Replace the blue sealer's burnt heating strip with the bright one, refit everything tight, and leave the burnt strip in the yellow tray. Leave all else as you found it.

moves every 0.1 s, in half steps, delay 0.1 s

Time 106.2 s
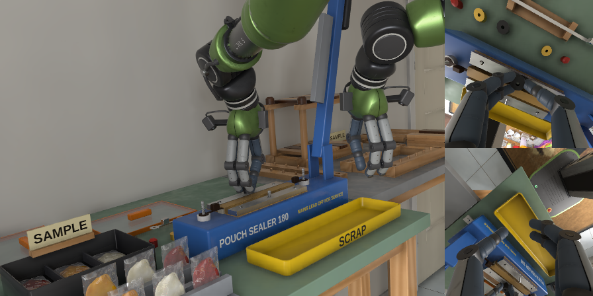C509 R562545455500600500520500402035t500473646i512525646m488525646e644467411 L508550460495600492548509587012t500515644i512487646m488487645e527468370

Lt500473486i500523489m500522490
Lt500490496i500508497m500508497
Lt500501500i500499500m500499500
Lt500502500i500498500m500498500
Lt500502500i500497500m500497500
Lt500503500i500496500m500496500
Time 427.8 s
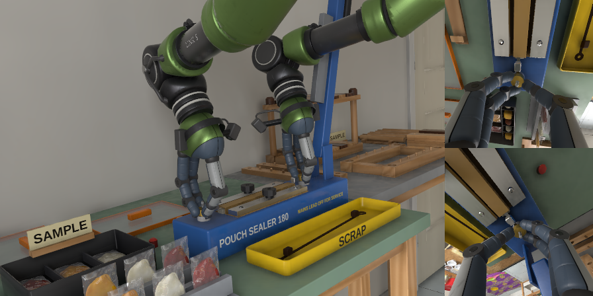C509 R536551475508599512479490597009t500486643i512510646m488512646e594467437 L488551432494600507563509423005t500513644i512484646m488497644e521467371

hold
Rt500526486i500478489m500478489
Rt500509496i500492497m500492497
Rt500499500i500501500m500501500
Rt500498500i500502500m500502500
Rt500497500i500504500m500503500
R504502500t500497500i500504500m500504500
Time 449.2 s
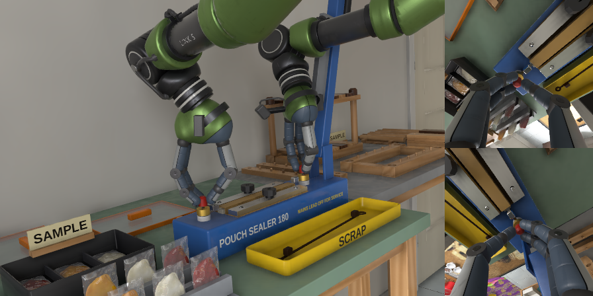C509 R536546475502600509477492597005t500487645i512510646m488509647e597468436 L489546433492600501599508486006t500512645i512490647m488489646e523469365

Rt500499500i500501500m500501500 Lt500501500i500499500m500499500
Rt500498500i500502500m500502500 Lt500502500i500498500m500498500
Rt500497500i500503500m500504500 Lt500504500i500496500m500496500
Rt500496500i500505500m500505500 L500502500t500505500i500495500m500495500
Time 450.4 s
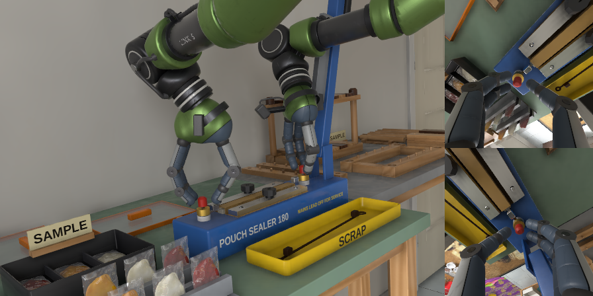C509 R536546475502600509477492597024t500479645i512520647m488520647e597468436 L489546433492600501599508486024t500521645i512480647m488480647e523469365

R497464510512488503500 L486468500502500502500
R494470519521480504500 L474474501
R493482525525476505500 L468484502500500504500
R494496521521480504500 L472498503500500504500
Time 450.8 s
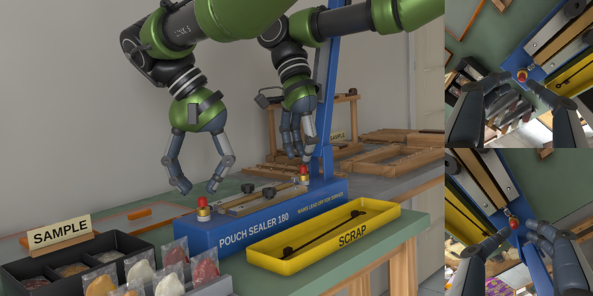C509 R536541477499599515471485594024t500479645i512520647m488520647e599468434 L487541433491600502599509486024t500521645i512480647m488480647e523469365

R496506513514488502500 L484506502
R499512504 L494512501
R502514500 L498512500
R504512498 L500512500
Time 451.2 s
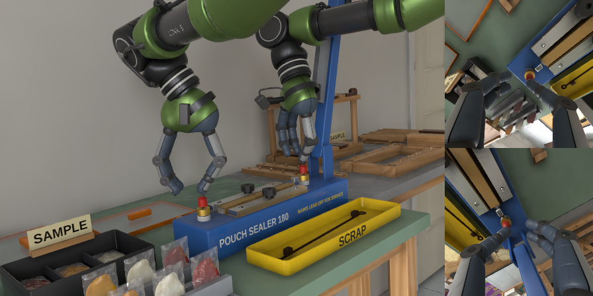C509 R535541479497597523464478591024t500479645i512520647m488520647e599469433 L484542434490599501598510486024t500521645i512480647m488480647e521468366

R504510498 L502510500
R504510498 L502510498
R504512498 L502512498
R504514498t500498501 L502514498t500501501
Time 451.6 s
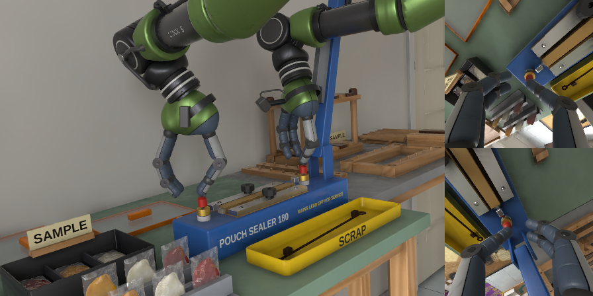C509 R535542479497597523464477591022t500481645i512520647m488520647e599469433 L484542434490599502598510486023t500520645i512480647m488480647e521468366

R504516500t500497501 L502516498t500502501
R504518500t500495502 L502520498
R504522500 L502524498t500503502
R504524500t500493503 L500526498t500504502
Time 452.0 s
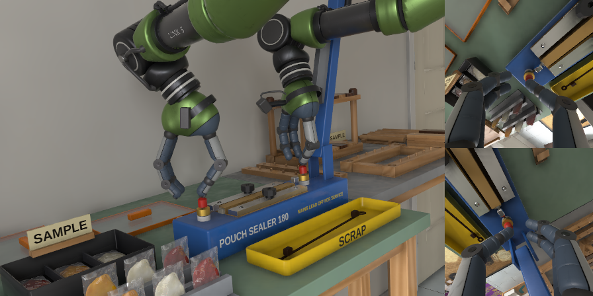C509 R535543479496597523464478591020t500483644i512520647m488520647e599468433 L484543434490600502598510486022t500519644i512480647m488480647e521468367

R504526500t500492503 L500528498
R504526501t500490504 L498530498
R502526504t500488505 Lt500507503
R502522504t500486505 L498526498t500508504
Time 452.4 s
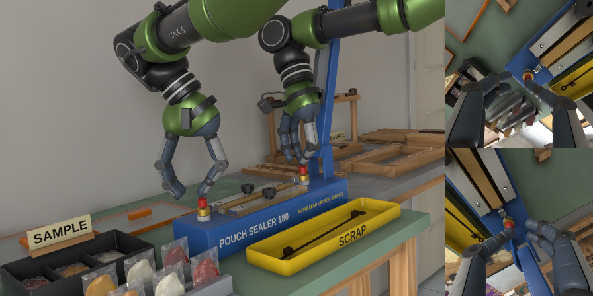C509 R535543478496597523464478591017t500486643i512520647m488520647e599468433 L485543434491600502598509485021t500517643i512480647m488480647e520468367

R502518504t500484506 L496522499t500509504
R501516506t500483506 L496518499t500509505
R500514504t500481506 L496516499t500510505
R502514504t500481506 L498516498t500510505
Rt500481505 Lt500510504
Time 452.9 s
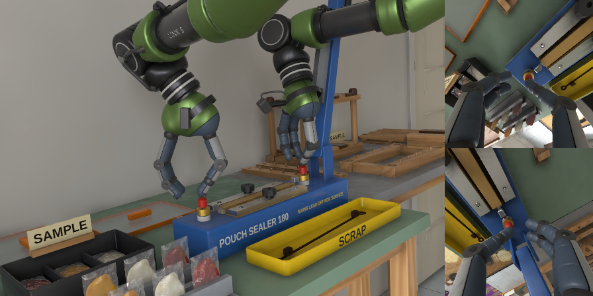C509 R535542479496597522464478591019t500483644i512520647m488520647e599468433 L484543434491600502599509486022t500519645i512480647m488480647e520468367

R502516500t500481505 L500518498
R502516500t500482504 L500516498t500510503
Rt500482504 Lt500510503
R502514498t500482503 L502514498t500510503
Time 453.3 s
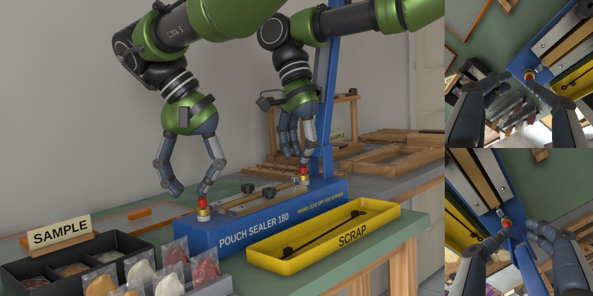C509 R535542479496597523464478591023t500480646i512520647m488520647e599468433 L484542434491600502598509486023t500520646i512480647m488480647e520468367

R502512498 L502512498
R502510498 L502508498t500510502
R502506498 L502504498
R501500496 L502500498
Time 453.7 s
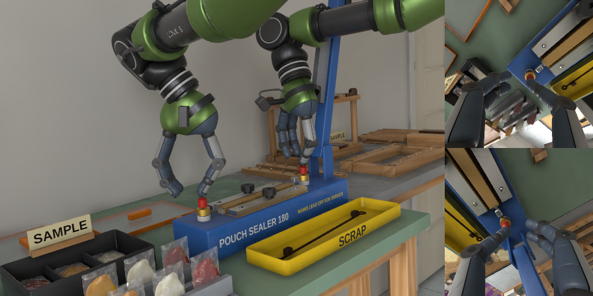C509 R535542480497597523464478591025t500478646i512520647m488520647e599468434 L484542434490600501598510486024t500521646i512480647m488480647e520468367

R503494496t500486502 L504492498
R505490491498502500500 L508488497t500506501
R506488485490510499500t500508498 L520488496500500500500t500496499
R509496475479520496500t500514497 L532496494500500498500t500492498
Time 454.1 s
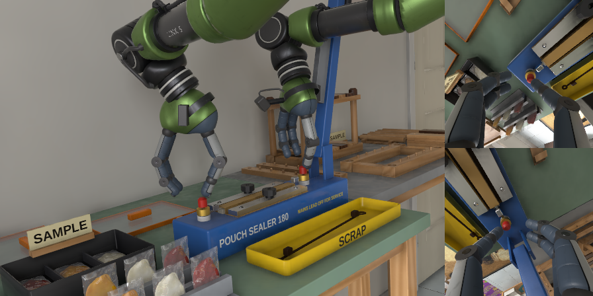C509 R535541480497597522464478591039t500464648i512520647m488520647e599469433 L483541434490599501598510486033t500530648i512480647m488480647e521469366

R511516472475522495500t500514497 L535514494500500496500
R507534477477520497500 L530530494
R506542483486514498500 L520540496t500498499
R503540492492508499500 L510538497500500498500
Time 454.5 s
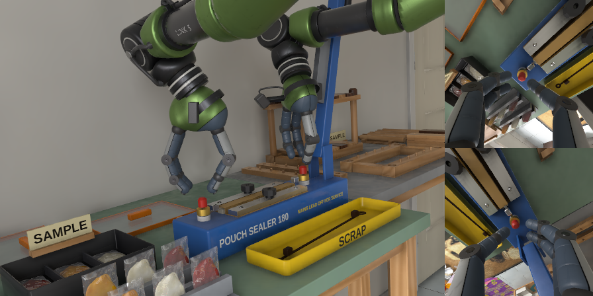C509 R536542476500599512473488596025t500478646i512520647m488520647e598468435 L488542433491600501599509486025t500522646i512480647m488480647e523469365

R501528496 L506528497
hold
hold
hold
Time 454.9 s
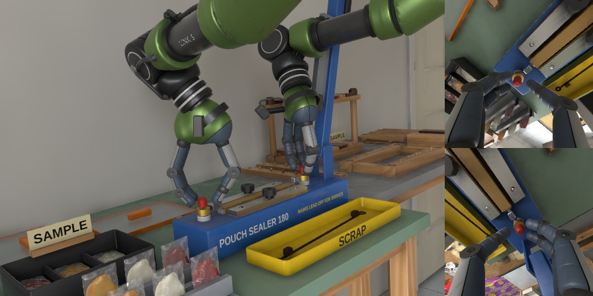C509 R536546475501600508477492597024t500479645i512520647m488520647e597468436 L489546433492600501599508486024t500521645i512480647m488480647e523469365

hold
Rt500505500i500495500m500495500 Lt500495500i500506500m500505500
hold
Ri500495500m500495500 Lm500505500
Rt500505500i500495500m500495500 Lt500495500i500506500m500505500
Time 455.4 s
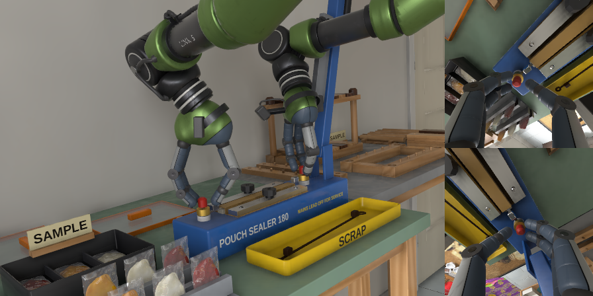C509 R536547475501600508477492597018t500482645i512517647m488517647e597468436 L489547433492600501599508486018t500518645i512483647m488483647e523469365

Rt500505500i500495500m500495500 Lt500495500i500506500m500505500
Ri500495500m500495500 Li500506500m500505500
Rt500505500i500495500m500495500 Lt500495500i500501499m500505500
Rt500502500i500495500m500500499 Lt500498500m500501500
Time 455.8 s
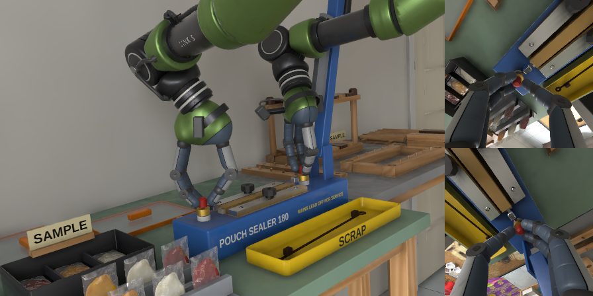C509 R536547475501600508477492597008t500487645i512512647m488513647e597468436 L489547433492600501599508486008t500513645i512488647m488488647e523469365

Ri500499499m500498499 Lt500497499i500505498m500503499
Rt500504498i500497498m500496498
Rt500503498i500498498 Li500506499
R502500498 L502500500t500497499
R502498498 L502498500
R502496498 L502496498
hold
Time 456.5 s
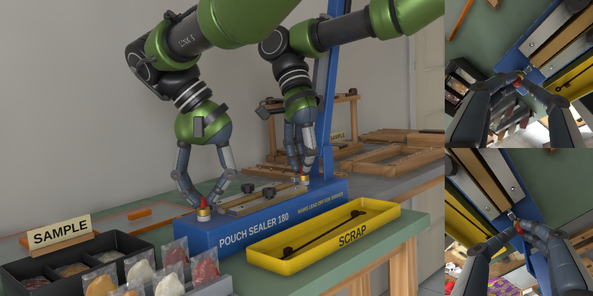C509 R536547475501600508477492597006t500488645i512510646m488512647e597468436 L489547433492600501599508486006t500512646i512489647m488489647e523469365

hold
Rt500503499i500497499 Lt500496498m500504498
Rm500495499
Li500505498
Lt500496498i500506498
Lm500503499
Rt500502499i500498499m500498499 Lt500498499i500503499m500502499
Rt500501500i500501500m500501500 Lt500500501i500499500m500500501
Rt500498500i500502500m500502500 Lt500502500i500498500m500498500
Rt500497500i500503500m500503500 Lt500503500i500497500m500497500
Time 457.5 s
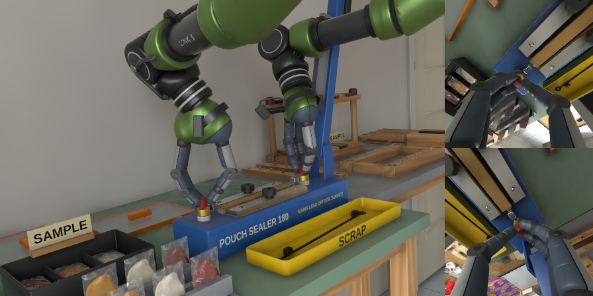C509 R536546475501600508477492597006t500488645i512510646m488512647e597468436 L489546433492600501599508486006t500512645i512489648m488489647e523469365

Rt500496500i500504500m500504500 Lt500504499i500496499m500496499
Rt500492500i500509500m500509499 Lt500508500i500491499m500492500
Rt500488500i500514500m500512499 Lt500512500i500486499m500487500
Ri500511500 Li500489499
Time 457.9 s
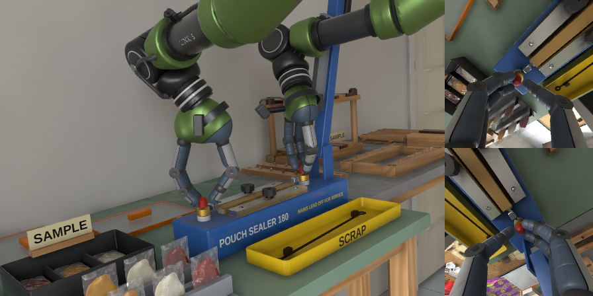C509 R536546475501600508477492597015t500484645i512515646m488516647e597468436 L489546433492600501599508486015t500516645i512484647m488485646e523469365

Rt500493500 Lt500507500
Li500498500
hold
hold
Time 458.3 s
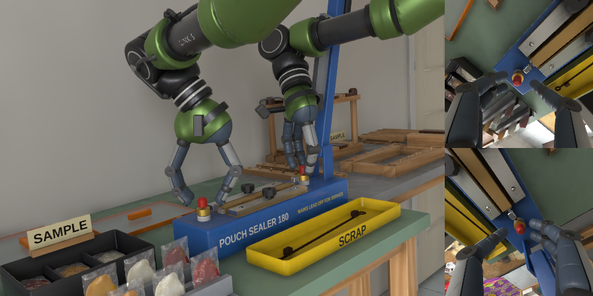C509 R536546475501600508477492597036t500473645i512526647m488526646e597468436 L489546433492600501599508486036t500527645i512474646m488474647e523469365

R502488498502500504500 L502488500
R504466498509500509500 L502466498
R514442482516496514500 L512442480507506505500
R535426455523492521500 L528426450516514514500
R557420426527486525500 L544420416525522523500
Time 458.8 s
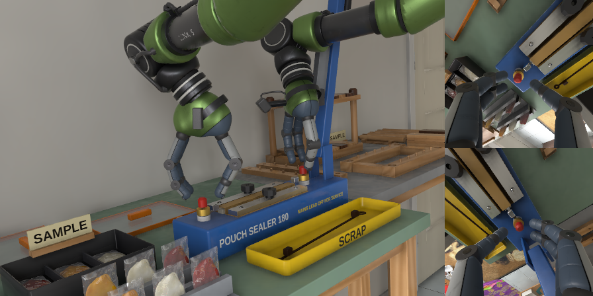C509 R536542474498599512477488596036t500473645i512526647m488526646e601469433 L489542433492600502599508485036t500527645i512474647m488474647e524469363

R575422406527480527500 L557422392529528527500
R577430404523478525500 L559430388529528525500
R568444417519480520500 L552444401525526521500
R549460442512486515500 L536460429518520516500
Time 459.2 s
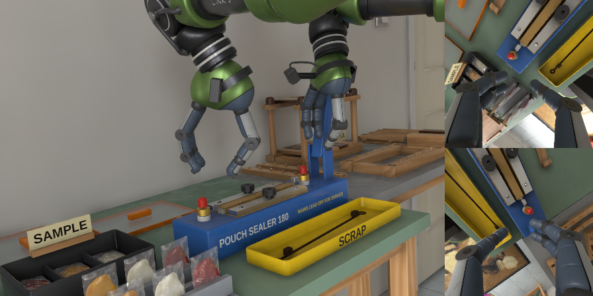C509 R545530463483595524471472591036t500473645i512526647m488526646e622471417 L496530419481597517594523475036t500527645i512474647m488474647e538471342

R526478467 L519478459
R512492486502496504500
R503500496 L501500496502502502500
hold
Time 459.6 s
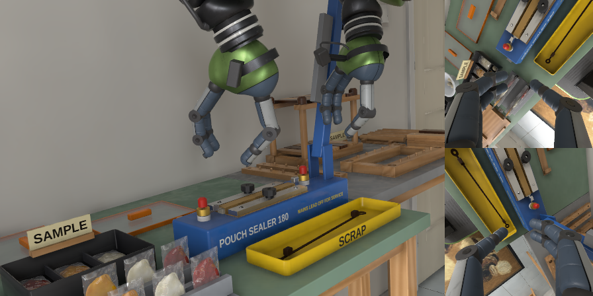C509 R551525455475593528468465588036t500473645i512526647m488526646e633470411 L501525411476593527590531469036t500527645i512474647m488474647e546469330

hold
hold
hold
hold
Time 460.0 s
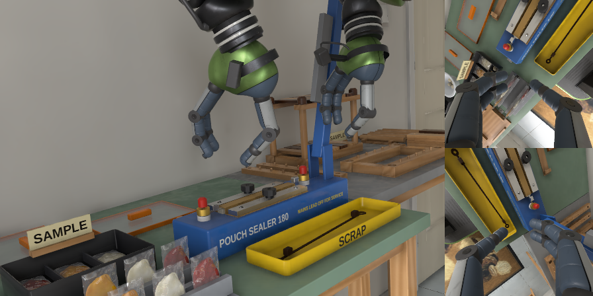C509 R551525455475593528467465588036t500473645i512526647m488526646e633470410 L501525411476593527590532469036t500527645i512474647m488474647e547469329

R502504498
hold
hold
hold
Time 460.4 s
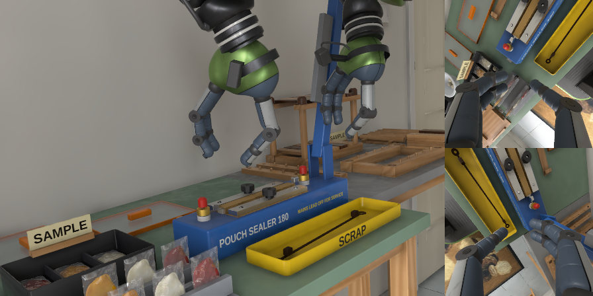C509 R551525455475593528467465588036t500473645i512526647m488526646e633470410 L501525411476593527590532469036t500527645i512474647m488474647e547469329

hold
hold
hold
hold
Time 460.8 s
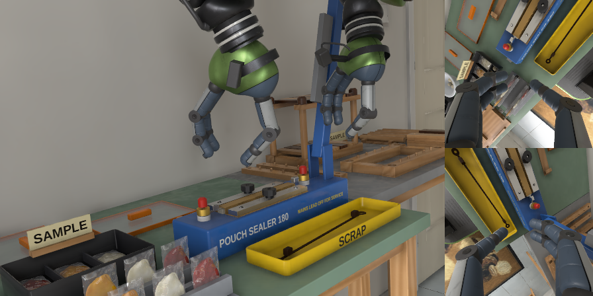C509 R552525455475593528467465588036t500473645i512526647m488526646e633470410 L501525411476593527590532469036t500527645i512474647m488474647e547469329

hold
hold
hold
hold
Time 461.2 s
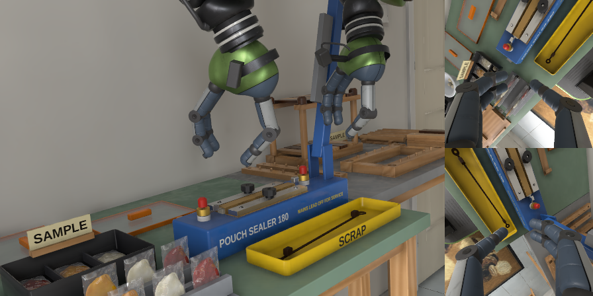C509 R552525455475593528467465588036t500473645i512526647m488526646e633470410 L501525411476593527590532469036t500527645i512474647m488474647e547469329

done
